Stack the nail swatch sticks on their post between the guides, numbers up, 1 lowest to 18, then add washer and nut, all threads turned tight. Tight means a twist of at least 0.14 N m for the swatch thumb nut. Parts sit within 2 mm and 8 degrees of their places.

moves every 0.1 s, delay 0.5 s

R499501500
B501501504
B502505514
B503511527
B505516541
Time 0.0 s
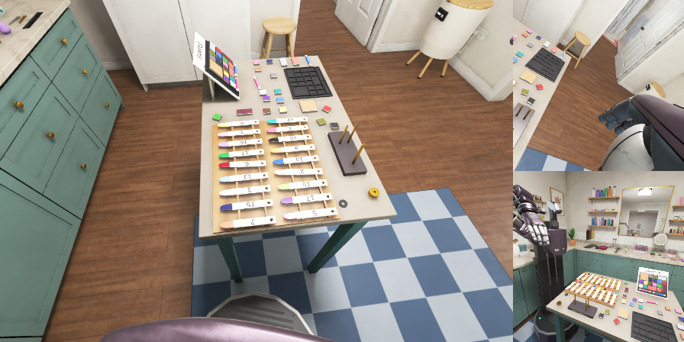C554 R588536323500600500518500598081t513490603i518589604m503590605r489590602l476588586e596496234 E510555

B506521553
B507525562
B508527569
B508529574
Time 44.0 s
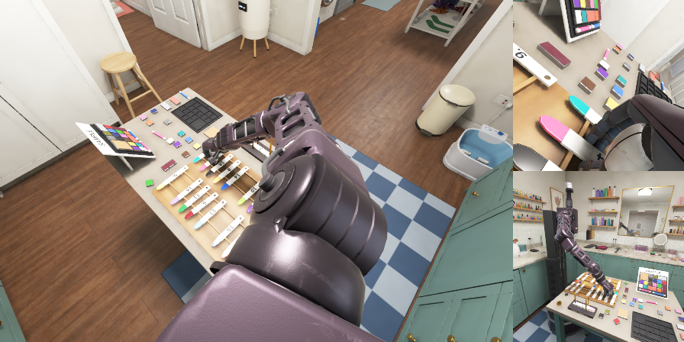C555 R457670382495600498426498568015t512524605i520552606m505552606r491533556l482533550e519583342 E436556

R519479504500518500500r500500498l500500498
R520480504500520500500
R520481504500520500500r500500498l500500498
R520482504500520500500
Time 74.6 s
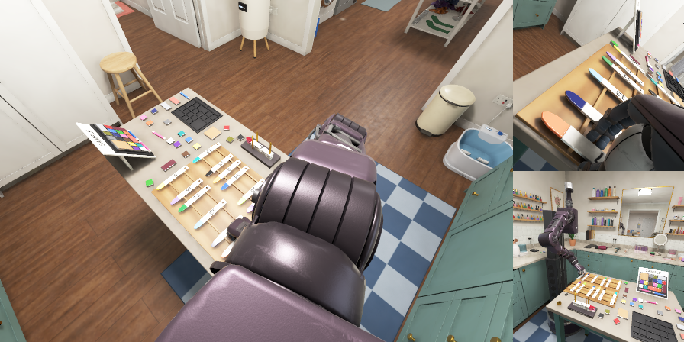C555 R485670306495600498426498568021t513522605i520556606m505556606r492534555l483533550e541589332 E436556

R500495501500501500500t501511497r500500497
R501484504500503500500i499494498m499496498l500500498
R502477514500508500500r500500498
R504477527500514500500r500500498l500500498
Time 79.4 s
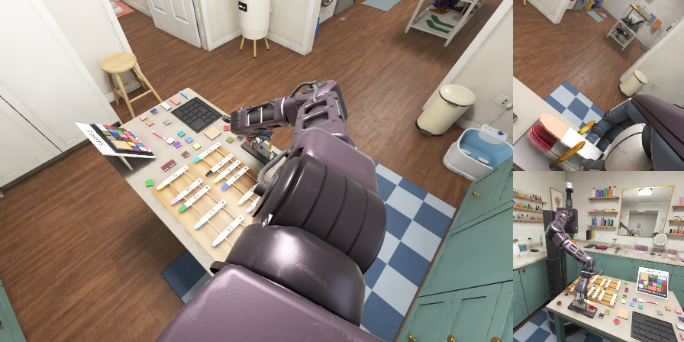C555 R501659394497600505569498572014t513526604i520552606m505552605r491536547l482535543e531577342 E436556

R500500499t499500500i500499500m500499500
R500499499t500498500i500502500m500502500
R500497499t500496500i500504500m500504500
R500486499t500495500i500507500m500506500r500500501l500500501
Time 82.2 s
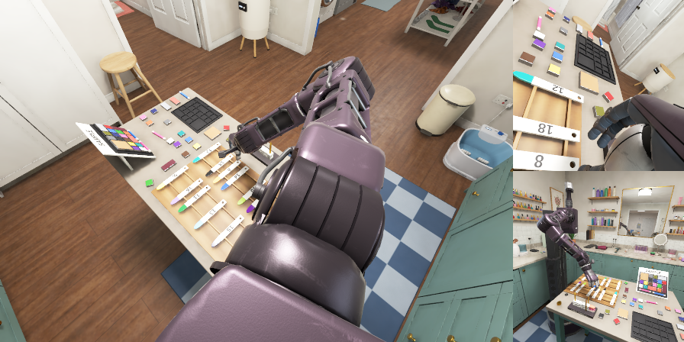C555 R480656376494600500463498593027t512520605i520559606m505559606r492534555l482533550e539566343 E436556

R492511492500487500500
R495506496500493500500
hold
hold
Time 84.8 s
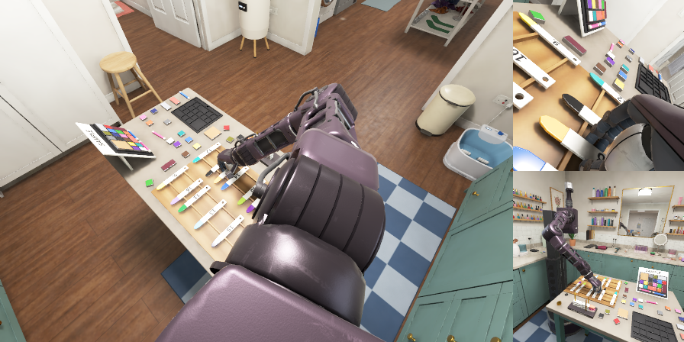C555 R472668369495600498427498569014t513525605i520551606m505552605r492534553l482533548e535577341 E436556

R513483510500520500500r500500498l500501498
R513484511500520500500
R513485511500520500500
R513486510500520500500r500501499l500501499
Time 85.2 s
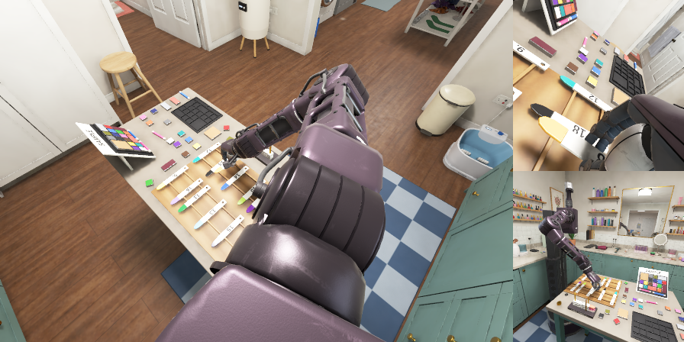C555 R476659372494600499443498582014t512525605i521551606m505552605r492534551l482533546e537569343 E436556

R512488510500520500500
R513491510500520500500
R513493511500520500500
R513495511500520499500t501511497r500501499
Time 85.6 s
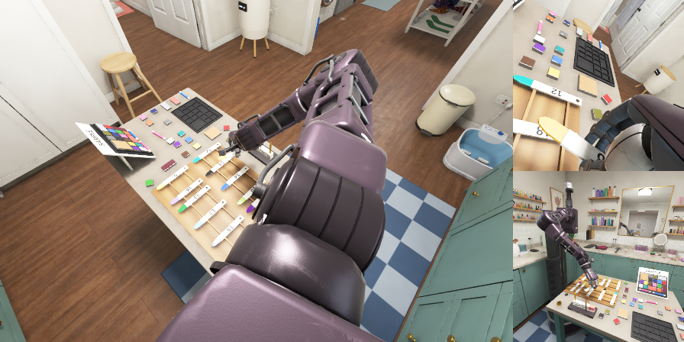C555 R482651377494600500469498595014t512525605i521550606m505552605r492534549l482534544e539563344 E436556

R513497511500521499500
R513499510500521500500
R513499510501520500500
R513500510500520500500
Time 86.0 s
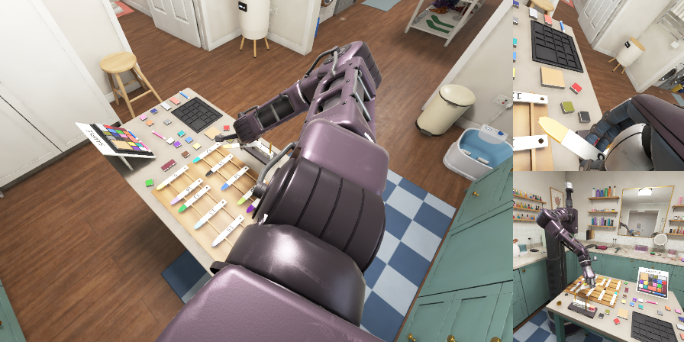C555 R487647382494600502497498600014t512525605i521550606m505552605r492535548l482535543e539560344 E436556

R513500510500520500500
R513500510500520500500
R512500510500520500500
R511501509500518500500
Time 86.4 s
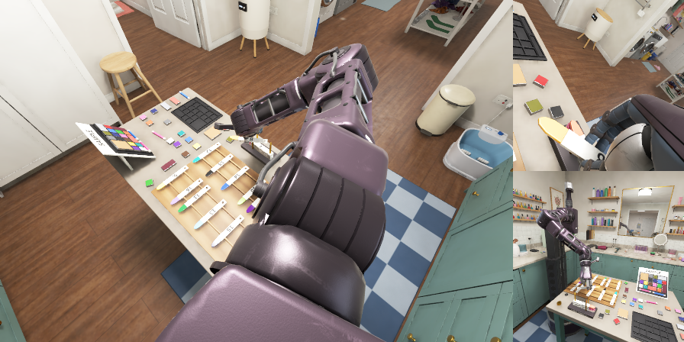C555 R493645387495600503527498596014t512525605i521550606m505552605r492536547l482535543e539561344 E436556

R510503507500514499500
R506504505501510500500
R503502502
hold
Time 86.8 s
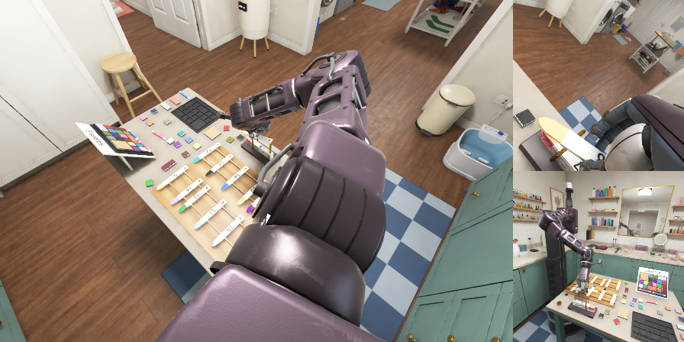C555 R497645391496600504550498586014t512525605i521550606m505552605r492536547l482535543e537563344 E436556

hold
hold
R500505500499503500500
R500509501499505500500
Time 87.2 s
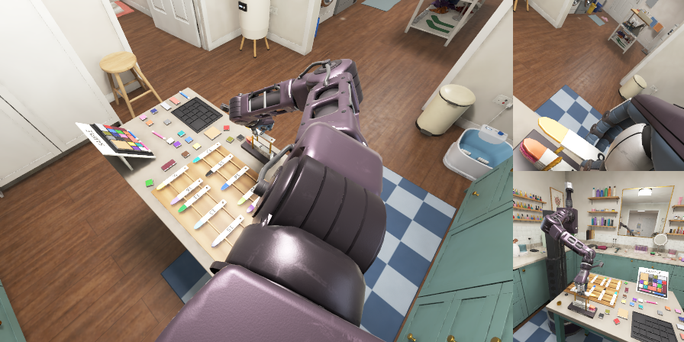C555 R501646394497600505568498573014t512525605i521550606m505552605r492536547l482535543e535567344 E436556

R500512500499504500500
R500511499
R500510499
R500509499
Rt503511497
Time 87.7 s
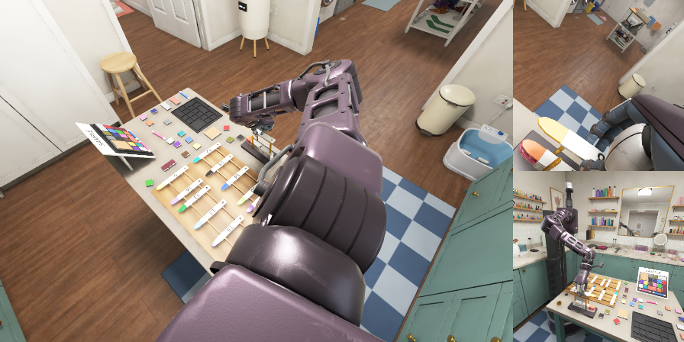C555 R501646395497600505569499572014t512525605i521550606m505552605r492536547l482535543e535568344 E436556

R500502499
hold
hold
R500510499
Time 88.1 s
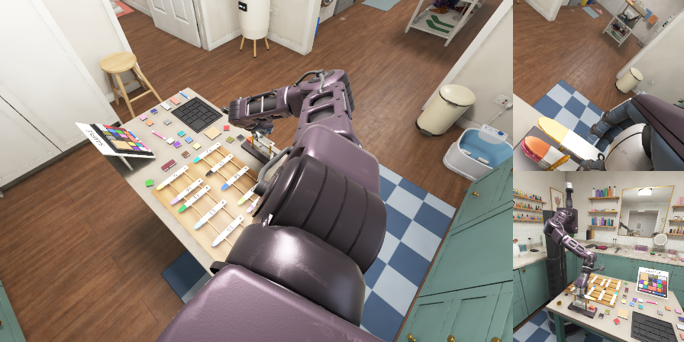C555 R501650395497600504572499570014t512525605i521550606m505552605r492536547l482535543e533572343 E436556

R500520499
R500526499
R500524499
R500515498
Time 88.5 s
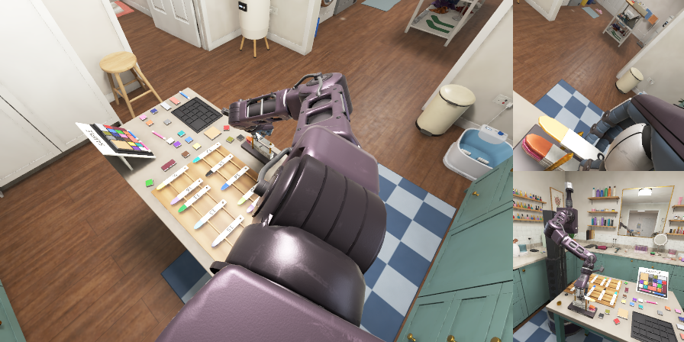C555 R501652395497600504572499570014t513525605i521551606m505552605r492536547l482535543e532573343 E436556

hold
R500501499
hold
hold
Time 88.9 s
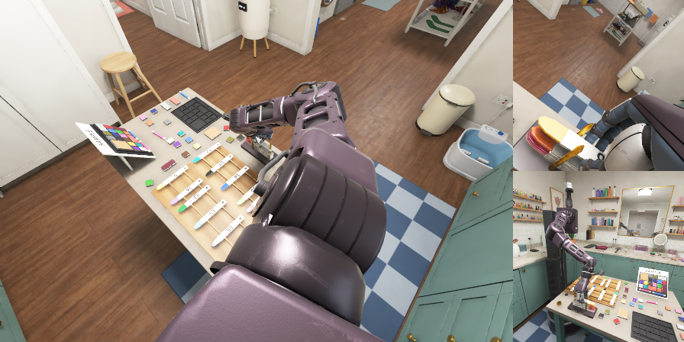C555 R501659395497600504572499570014t513525605i521551606m505552605r492536547l482535543e530578342 E436556

Rt500506498i499497499m500498499
R500500499t501500500i500500501m500499500
R500499499t500498500i500502500m500502500
R500497500t500496500i500504500m500504500
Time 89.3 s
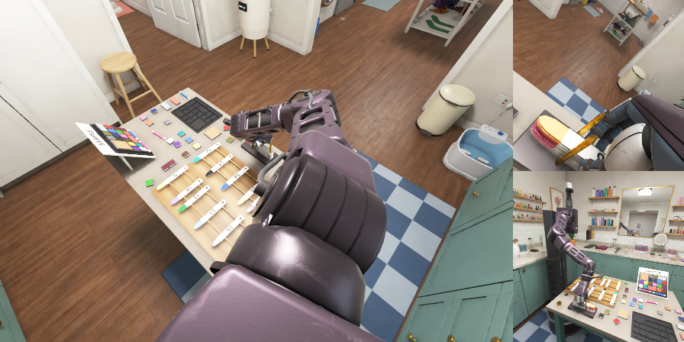C555 R501662395497600504572499570014t513525605i521551606m505552605r492536547l482535543e529581341 E436556

R500486500t500494500i500508499m500507500r500500501l500500501
R499472499t500496500i499507499r500498503l500499503
R495463496500497500500t500499500m500503500r500499505
R489463493500493500500i499501500r500499503l501498504
R479476490500487500500r500500502l500500503
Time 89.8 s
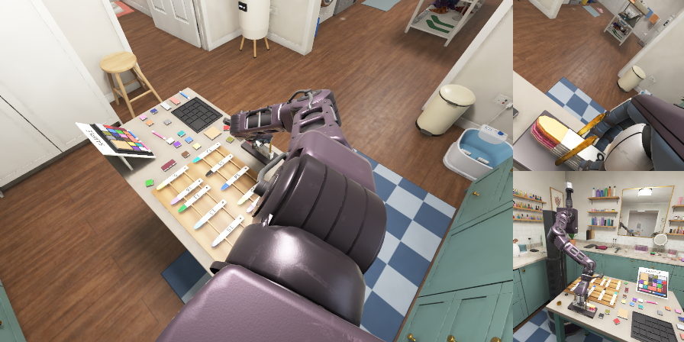C555 R501662395497600504572499570017t513523605i521552606m506553606r492536547l482535543e529580341 E436556

R470491487500482500500r500500502
R466500485500479500500l500500501
R466502485501479500500l500500501e496500501
R467502485501480500500r500500503l501499502
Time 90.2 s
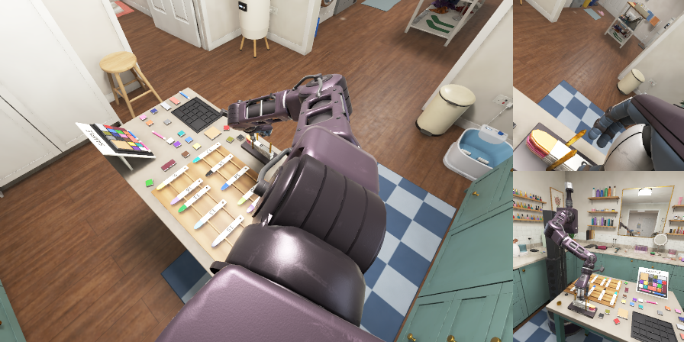C555 R500650394497600504570499572027t513519605i520559605m506559606r492534551l482534546e532573343 E436556

R467501485500480500500r500500502l500500501
R466502484500480501500
R466504484500479501500
R467505485500479500500
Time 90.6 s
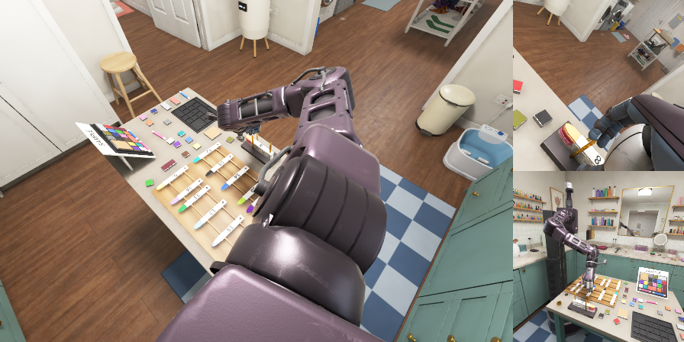C555 R488646389496600504549499587027t513520605i520559605m506559605r492534553l482534548e533570344 E436556

R467506485500480500500l501499501
R467509485500480500500
R466511485500480500500
R466512485501479501500
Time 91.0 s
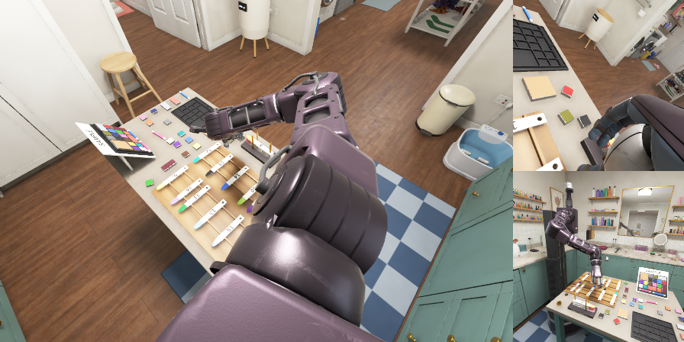C555 R474647383495600503522498597027t513520605i520559605m506559605r492534555l482533550e530573344 E436556

R467514484501479501500
R467515484500479500500
R467517485500480500500
R467517485500480501500
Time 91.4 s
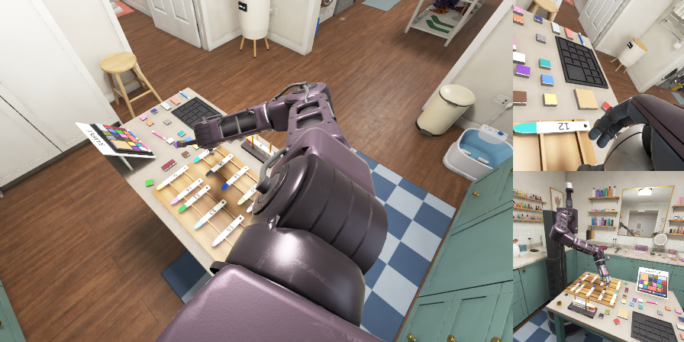C555 R462649378495600501497498600027t513520605i520559605m506559605r492534555l482533550e526578343 E436556

R467518485500480501500e479508496
R467517485501480500500
R468516485501480500500
R472515487500483500500
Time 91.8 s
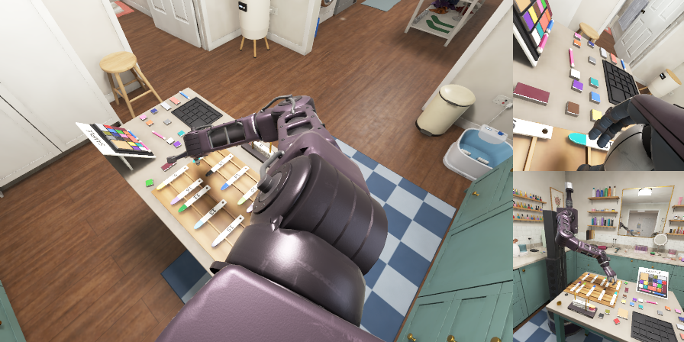C555 R448655372495600500467498594027t513520605i520559605m506559605r492534555l483532550e519584341 E436556

R479511490500487501500
R488506494500493501500
hold
hold
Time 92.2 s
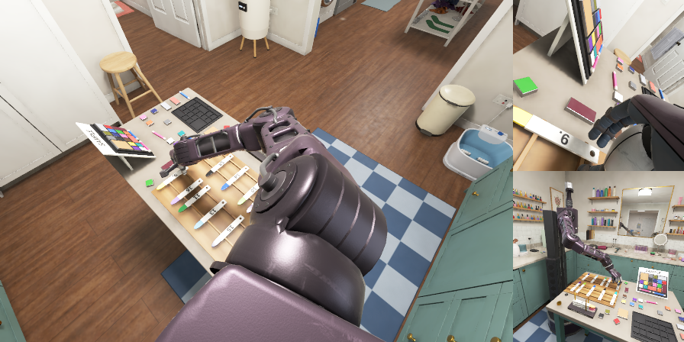C555 R432663365495600499438498579027t513520605i520559605m506559605r492534555l483532550e510589339 E436556

R500500499501500500500
hold
R500500499500500500500
hold
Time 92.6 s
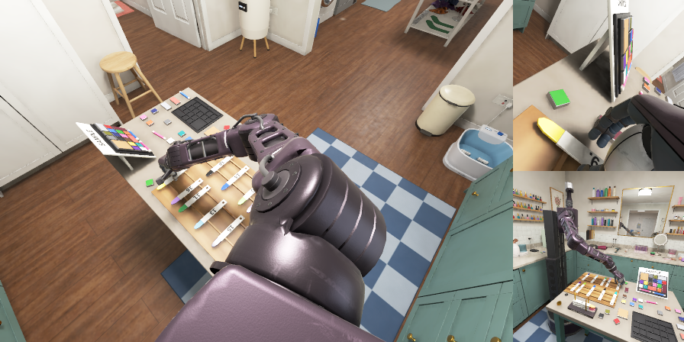C555 R425667362495600498427498568027t513520605i520559605m506559605r492534555l483532550e503592336 E436556

hold
R501508499
R500513499
R500511499
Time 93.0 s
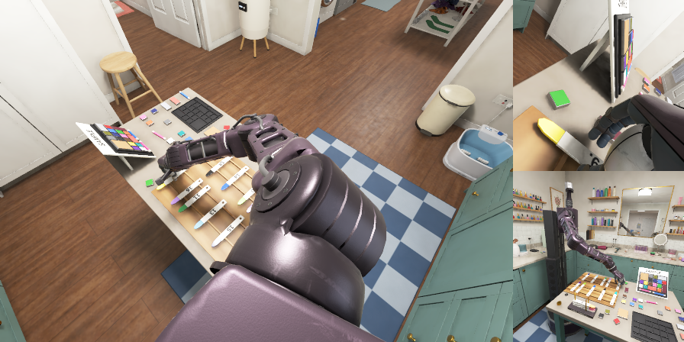C555 R424667362495600498427497568027t513520605i520559605m506559605r492534555l483532550e502592336 E436556

hold
hold
hold
Rt500506500i500495500m500494500
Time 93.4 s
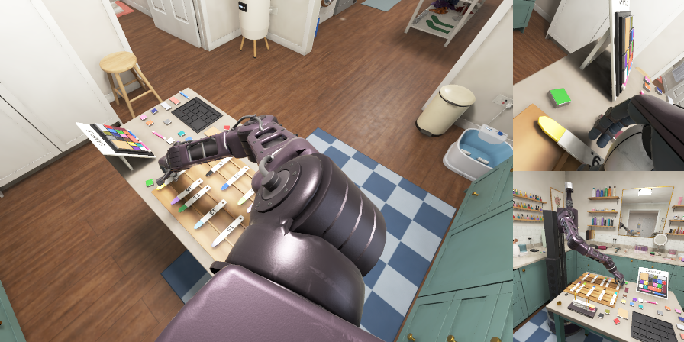C555 R425668362495600498427498568027t513520605i520559605m506559605r492534555l483532550e502592336 E436556

hold
Ri500494500m500494500
Rt500505500i500494500m500494500
Rt499500500i500494500m500496500
Rt500503499i500498499m500498499
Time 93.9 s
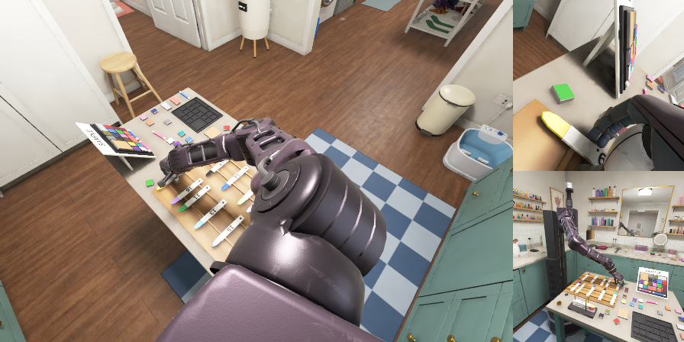C555 R425670362495600498427498568026t513520605i520559605m506559605r492534555l483532550e501594335 E436556

Rt500508498i499498499m499497498r500500499l500501499
Rt501513497i499498499m499497498r500500497l500500498
R502494500500501500500t501511497i499497499
R505483501500503500500t501511497i500495498m500495498l501500498
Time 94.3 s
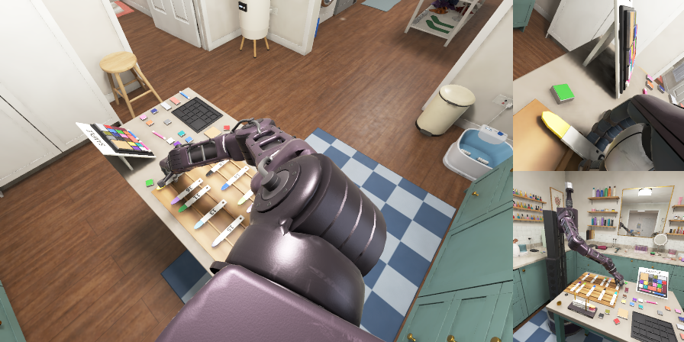C555 R425670362495600498427498568015t513524605i520553606m506552606r492534555l483532550e501594335 E436556

R514476505500508500500t501510497i500494498m500494498r500500498l501500498
R525477509500514500500r500500498
R533480512500518500500r499500498l500500498
R535481513500520500500
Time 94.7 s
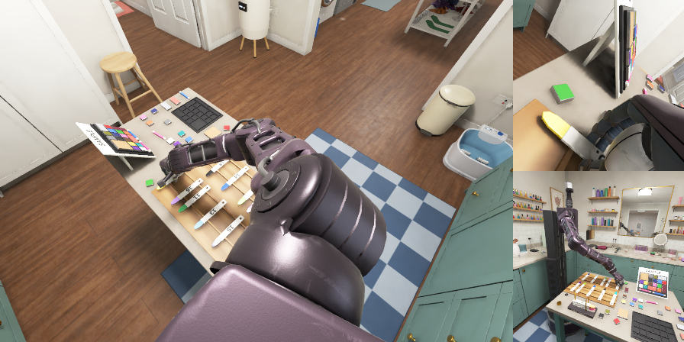C555 R425670362495600498427498568014t513526605i520553606m505552606r492534554l482533549e501594335 E436556

R534482514500520500500r500500498l500500498e524481510
R534482514500521500500
R534483513500520500500
R535485513500520500500r500501498l500501498
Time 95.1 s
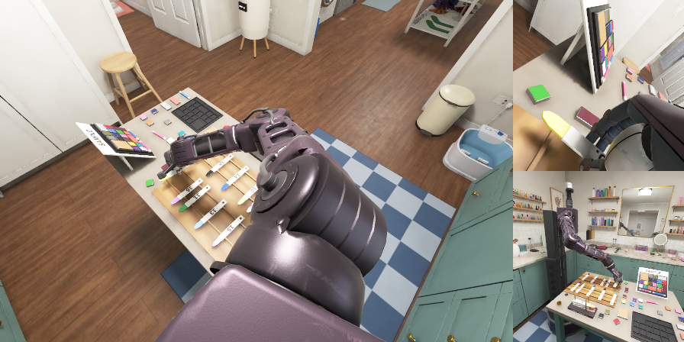C555 R432661365494600499437498578014t513526605i520552605m505552606r492534551l483533547e508590338 E436556

R535487513500520500500
R535488513500521500500
R534491513500520500500
R533493513500520500500r499501499l500501500
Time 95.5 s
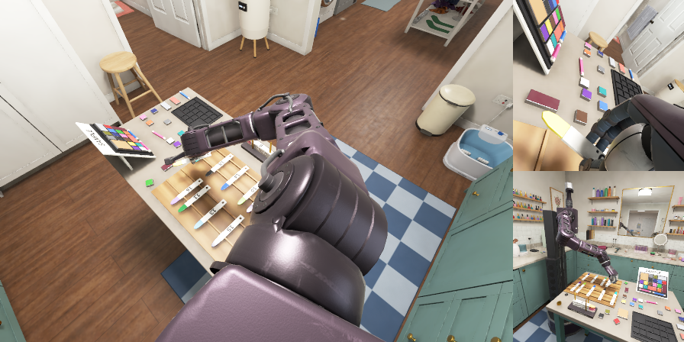C555 R446653371494600500463497593014t513526605i520552605m505552606r492534549l482533545e518583341 E436556

R534495513499520500500
R534496513500520500500
R535499513500520499500
R535500513500520499500
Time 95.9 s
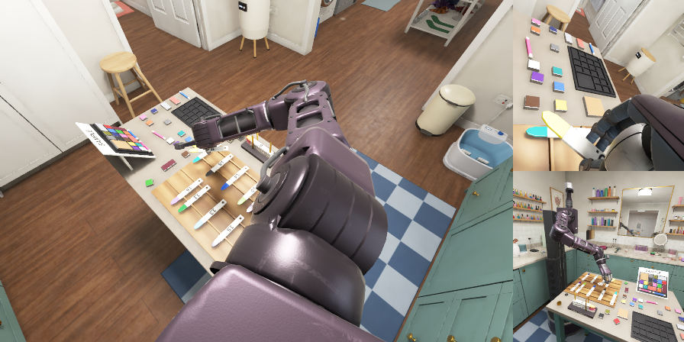C555 R460647377494600502491498600014t513526605i520552605m505552606r492535548l482534543e526577343 E436556

R535500514500521500500
R534500513500520500500
R534500513500520500500
R534499513500520500500
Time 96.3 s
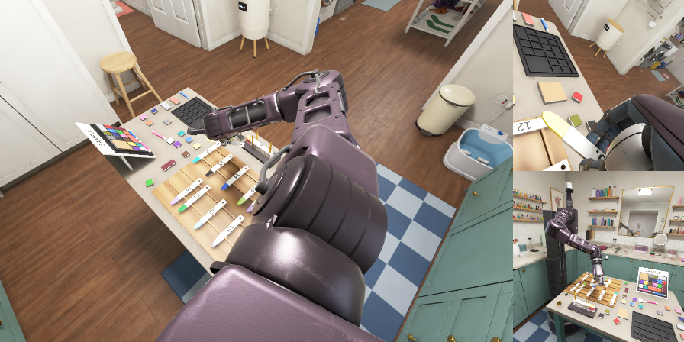C555 R473645382494600503516498599014t513526605i520552605m505552606r491535547l482535543e531572344 E436556

R531501512500518500500
R525503510500515500500
R516503506500510499500
R507502502
